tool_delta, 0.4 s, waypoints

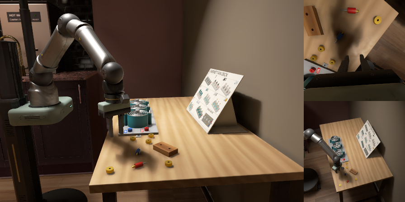R -142 292 744, -1 100 0, -77 0 -64, 33. Camera 374, 0 23 97, 100 2 0

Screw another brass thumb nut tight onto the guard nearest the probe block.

R587574524499501447500
